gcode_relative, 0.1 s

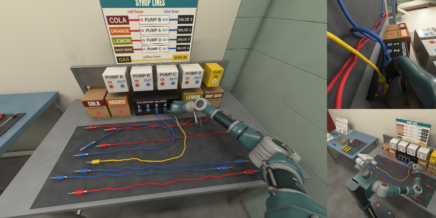R 707 -135 36, 67 11 -73, 0 99 15, 5, tips 18 33 106, 19 59 108, 7 46 63, -11 43 55, -22 42 51. Base. Head -6 41. Camera 137 -11 565, 75 -8 -66, -10 -99 0

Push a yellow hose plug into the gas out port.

G91 G1 X0.8 Y0.3 Z-0.7 A0.0 B0.0 C0.0 S0.0
